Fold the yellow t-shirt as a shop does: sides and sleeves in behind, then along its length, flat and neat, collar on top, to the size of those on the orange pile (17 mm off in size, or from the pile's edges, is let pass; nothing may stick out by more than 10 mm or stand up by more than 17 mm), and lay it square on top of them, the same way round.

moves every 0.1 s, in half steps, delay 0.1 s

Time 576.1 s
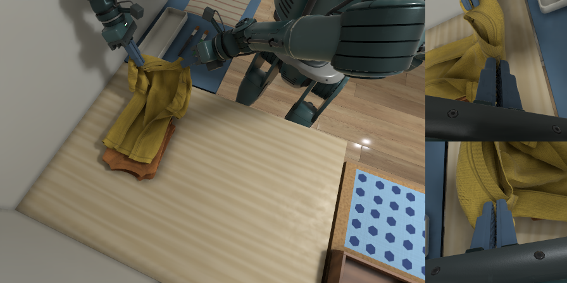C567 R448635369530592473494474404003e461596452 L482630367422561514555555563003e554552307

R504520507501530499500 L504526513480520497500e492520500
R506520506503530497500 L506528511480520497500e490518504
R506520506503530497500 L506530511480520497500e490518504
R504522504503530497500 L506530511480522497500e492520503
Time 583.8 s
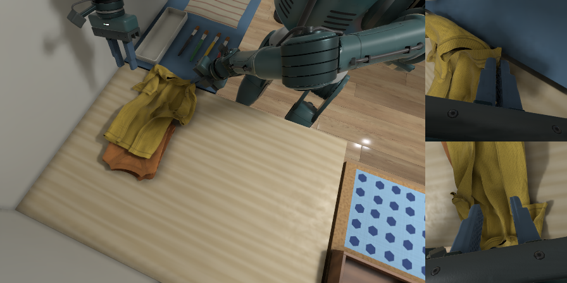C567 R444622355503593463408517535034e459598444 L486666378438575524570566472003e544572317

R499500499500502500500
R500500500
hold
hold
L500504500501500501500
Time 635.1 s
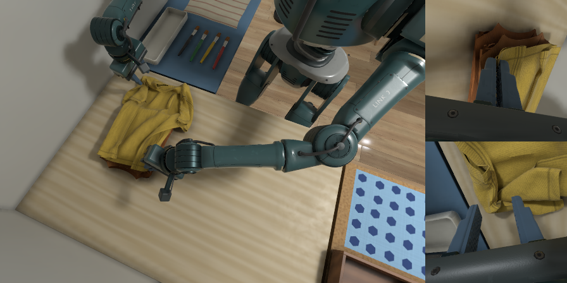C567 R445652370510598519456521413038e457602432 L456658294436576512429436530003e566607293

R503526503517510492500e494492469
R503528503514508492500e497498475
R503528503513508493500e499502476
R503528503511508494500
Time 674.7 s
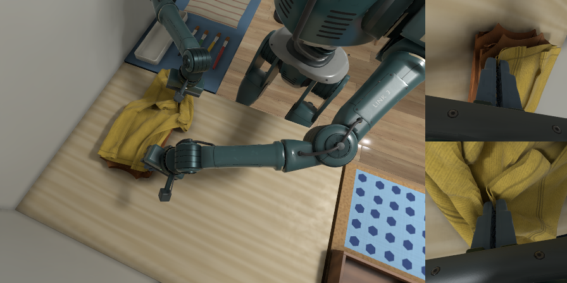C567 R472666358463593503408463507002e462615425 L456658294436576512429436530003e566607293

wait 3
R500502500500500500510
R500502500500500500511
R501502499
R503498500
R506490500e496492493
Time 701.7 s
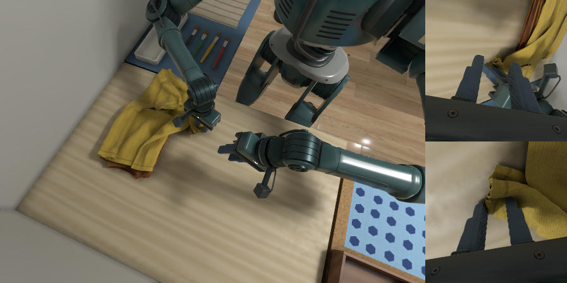C567 R496672333498600502421497561024e466616401 L513637298440577524429436528031e619601270

hold
hold
R501506501500500500494
hold
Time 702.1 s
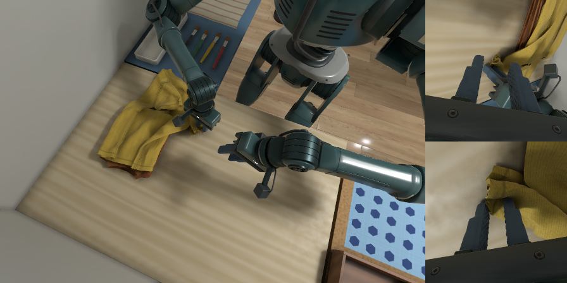C567 R496672333498600501421498561015e466616401 L513637298440576524429436528031e619601270

R503504500
hold
R501506501500500497496
hold
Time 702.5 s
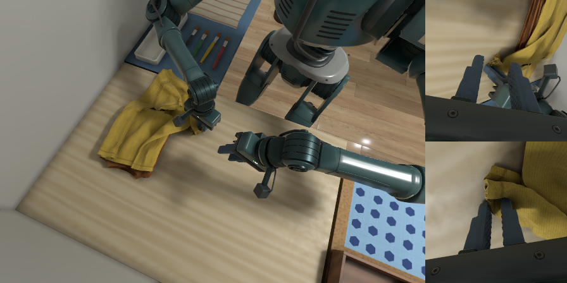C567 R496672333498600501421497561013e466617401 L513637298440576524429436528031e619601270

R500504500
hold
R500506500500500500497
hold
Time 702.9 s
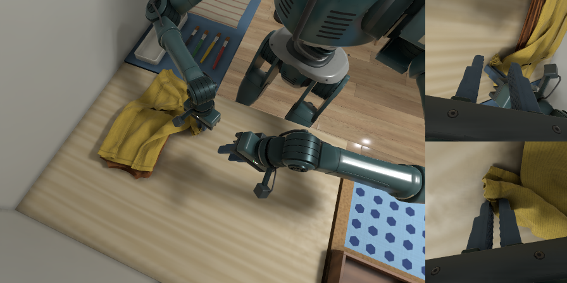C567 R496672333498600501421498561005e466616401 L513637298440576524429436528031e619601270

R503504500
hold
R503506500501500499495
hold
hold
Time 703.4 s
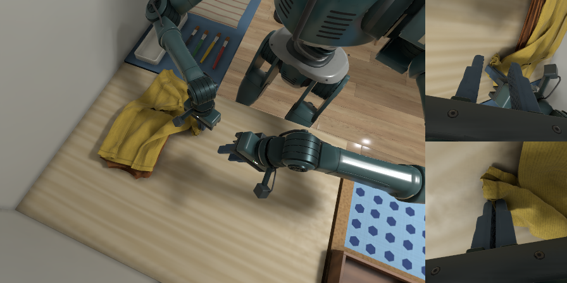C567 R496672333498600501421497561002e466617401 L513637298440577524429436528031e619601270

hold
R500504500
hold
hold
R501506501
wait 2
R501500501
R501494501
R500484503499500499500
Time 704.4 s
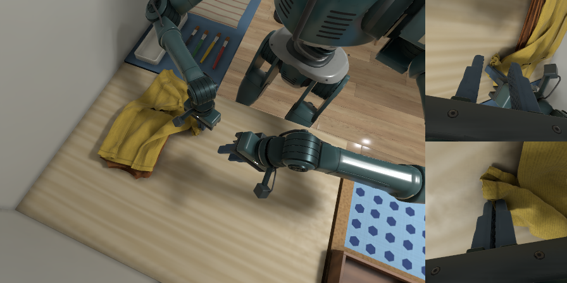C567 R496672333498600502421498561002e466616401 L513637298440576524429436528031e619601270

R501476504
R500472506
R500472506500498500500
R500474506
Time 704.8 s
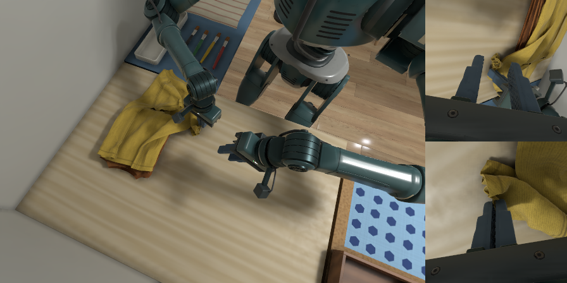C567 R496667334499600501421498561002e465615402 L513637298440576524429436528031e619601270

R499474507
R497474506
R499474504
R499478504
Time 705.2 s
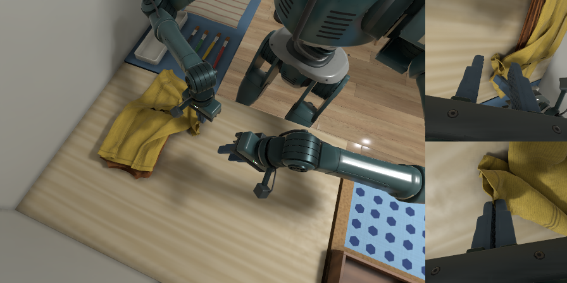C567 R496662335499600501420499561002e463613402 L513637298440576524429436528031e619601270

R497480506
R499486504
R500492503
R499496501
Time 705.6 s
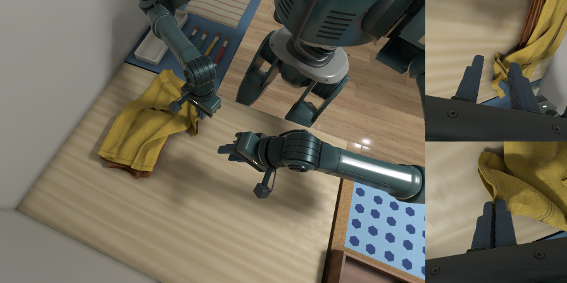C567 R495657336499600501420499561002e462611403 L513637298440577524429436528031e619601270

hold
R500500500
hold
R500498500
R500492503
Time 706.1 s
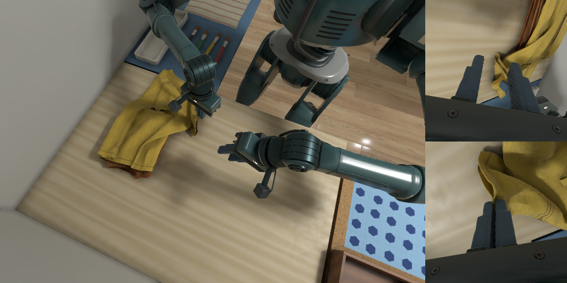C567 R495657337499600501420498561002e462611403 L513637298440577524429436528031e619601270

R500482506500502500500
R500470511
R499464516500502497500
R493464518e486472514
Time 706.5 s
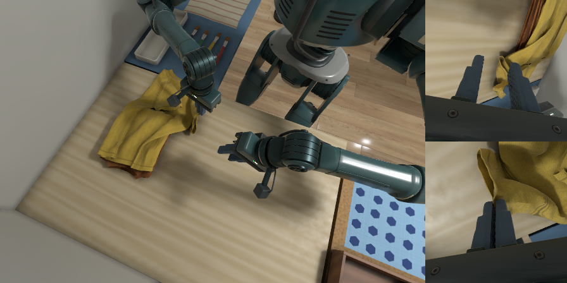C567 R495652338499600501421499561002e461609404 L513637298440576524429436528031e619601270

R489466517e482460515
R487468515499502499500e484466518
R486472517
R482474518497502497500
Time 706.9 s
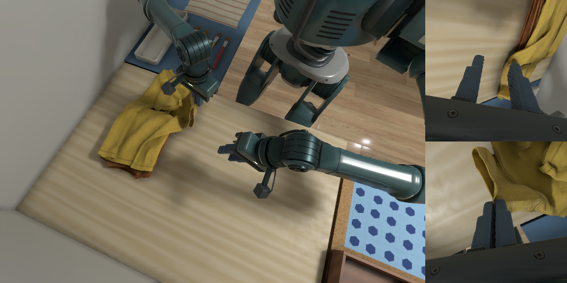C567 R493645342500600500422500563002e458603407 L513637298440576524429436528031e619601270

R477476520499502496500
R472476520497502494500
R470480521
R470484521496500496500
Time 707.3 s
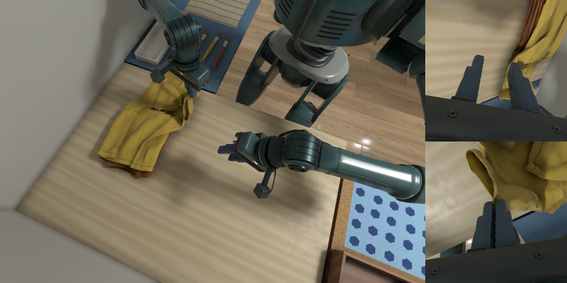C567 R488640346503600498423504563002e456600414 L513637298440576524429436528031e619601270

R469490522496500496500
R467494521496502496500
R469500520496502496500
R467504518497502494500
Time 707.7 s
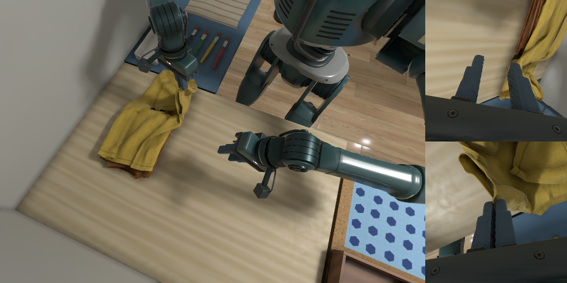C567 R481638351506600495423508564002e455598423 L513637298440576524429436528031e619601270

R466506517497500494500
R463508517496500496500
R463508517496502496500
R466510517496502496500
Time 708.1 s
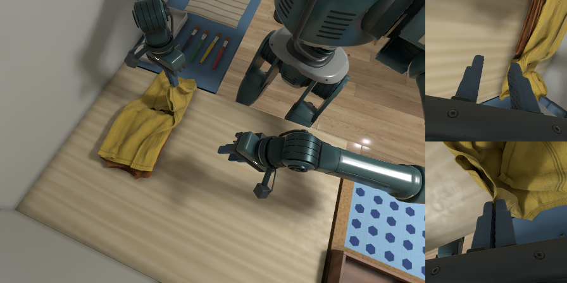C567 R473639355510599492424513564002e456597431 L513637298440576524429436528031e619601270

R467512515496502496500
R469514514496502496500
R469516514496502496500
R469520511494500494500
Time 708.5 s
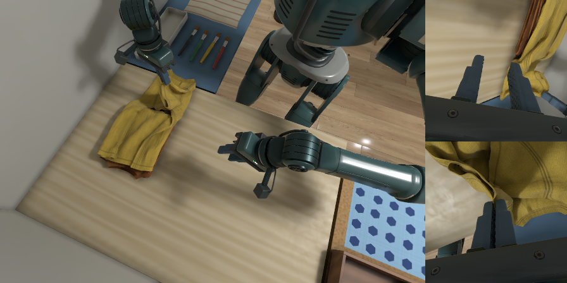C567 R467642358513599489426517565002e457596438 L513637298440576524429436528031e619601270

R470522513494500494500
R472526511496502496500
R472528511496502496500
R474528511496502496500
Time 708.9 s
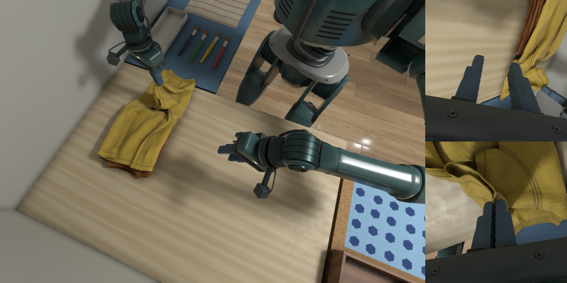C567 R460647360517598486427522565002e458596443 L513637298440576524429436528031e619601270

R476528510496500496500
R480530508494500494500
R483532508496500493500
R484530507496500496500
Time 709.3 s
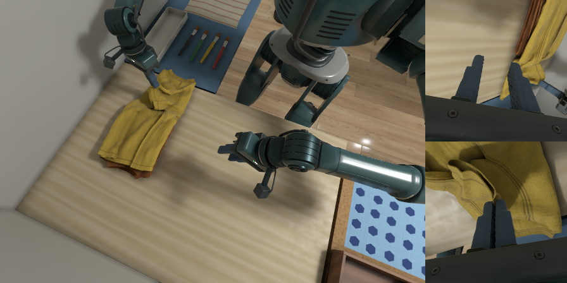C567 R455653362521596482428527564002e459597446 L513637298440576524429436528031e619601270

R487526504496500496500
R492520503
R494512503499500499500
R499506501
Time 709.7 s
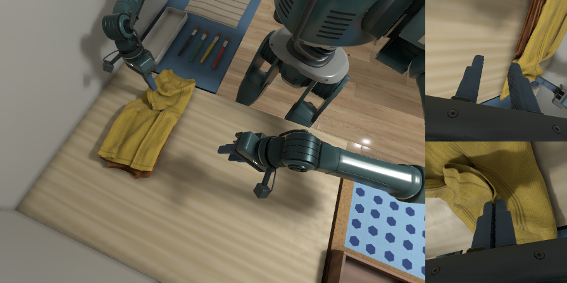C567 R453658363523595480429531563002e460598446 L513637298440577524429436528031e619601270

hold
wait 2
R499502501499500499500
R499502504
R499504510499500499500
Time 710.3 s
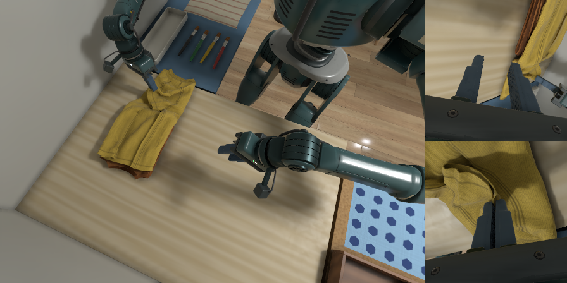C567 R453659363523595480429531563002e460599447 L513637298440577524429436528031e619601270

R500504511497500497500
R500506511
R499508510497500497500
R499508510
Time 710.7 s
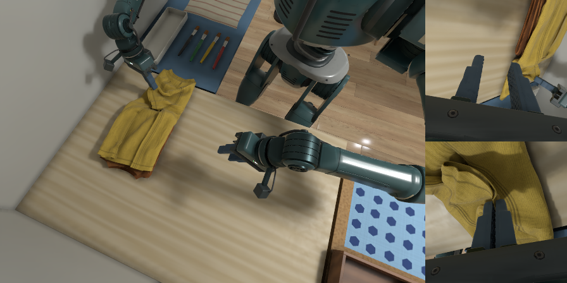C567 R452660366525594478429533563002e461598449 L513637298440576524429436528031e619601270

R497508508499500499500
R499508507497500497500
R499510507
R497512506499500499500
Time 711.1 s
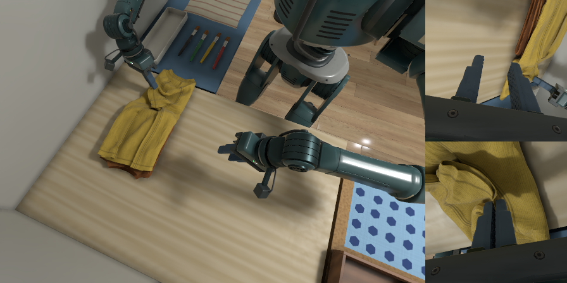C567 R452662367526594477430535562002e461598451 L513637298440576524429436528031e619601270

R499512504499500499500
R500512503497500497500
R500510503
R499506501
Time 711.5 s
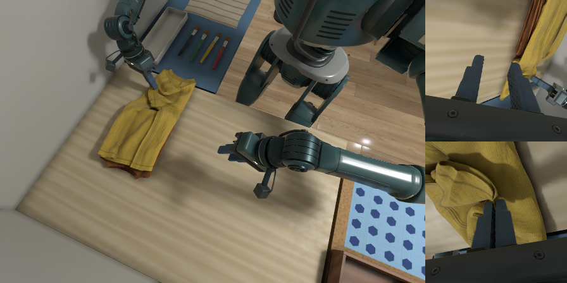C567 R452664368528593475430537562002e462598451 L513637298440577524429436528031e619601270

R499504501
hold
hold
hold
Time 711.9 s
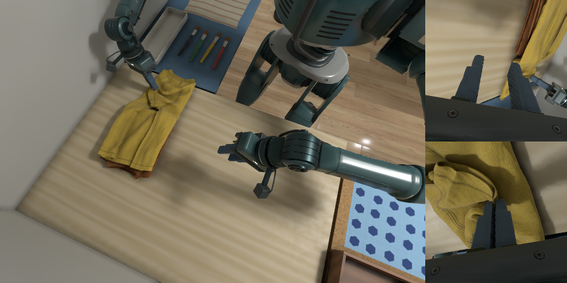C567 R451665369528593475431537562002e462598451 L513637298440577524429436528031e619601270

L494500514500500500497
L487500532500500500495
L480502551
L474502562499500499496
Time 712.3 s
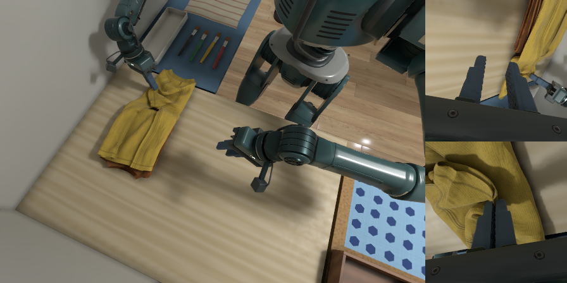C567 R452665369528593475431537562002e462598451 L511638302440577524429436528026e617602271

L471502568
L470502569499502499497
L470506569500502497500
L469506568500500497497
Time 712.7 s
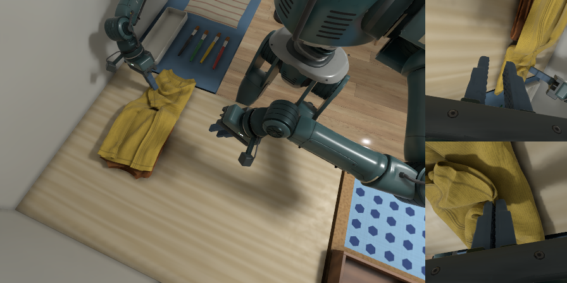C567 R452665369528593475431537562002e462598451 L505638317441577523428437529019e607604272

L470506566
L470506566499500499497
L470508566
L469508568499500499497
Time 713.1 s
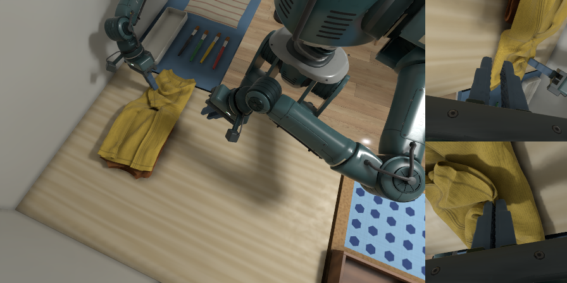C567 R452665369528593475431537562002e462598451 L498640331443579523427438529013e593607276

L470510569
L471510571499500499500
L471514571
L470516569500500497490
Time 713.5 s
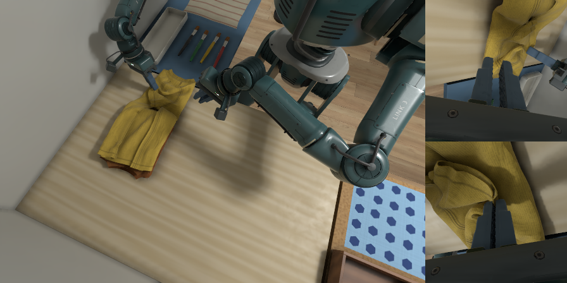C567 R452665369528593475431537562002e462598451 L493641344443579522426439529010e580609283

L469520565500500497500
L467522561499500499500
L463526554499500499500
L463530545499500499500
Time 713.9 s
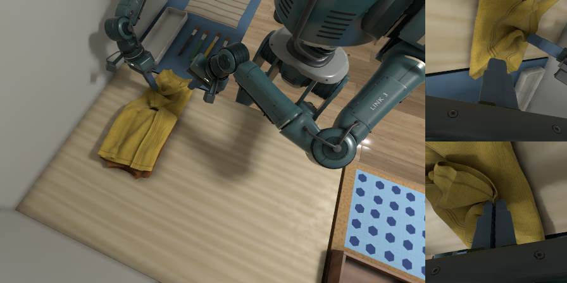C567 R452665369528593475431537562002e462598451 L485646360445581522425441530000e568611293

L467532535499500499500
L472534528499500499500
L477528520
L486522511
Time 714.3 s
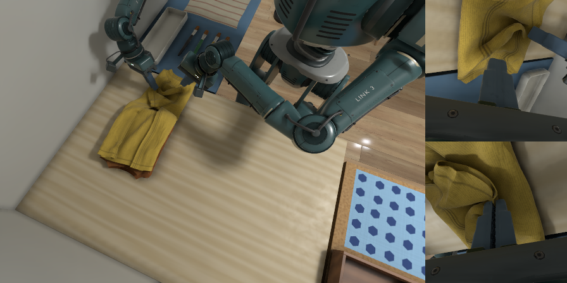C567 R452665369528593475431537562002e462598451 L478653367446582521424442530000e561613302

L494512506
hold
hold
hold
L499502499499500499500
